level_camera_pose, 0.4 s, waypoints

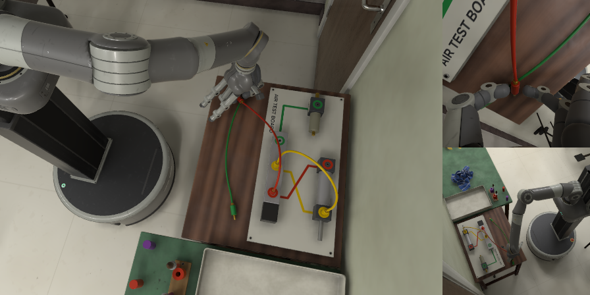R 30 990 541, -8 99 -7, -88 -10 -47, 23, tips 0 -24 158, 30 123 159, 0 22 160, -30 124 157. Camera 1008, -3 94 34, 100 3 0
R508747385492599493412490453023t500500500i500500500m500500500r500500500

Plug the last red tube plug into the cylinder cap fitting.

R508748385493599493412490454012t500506500i500501499m500495500r500501499
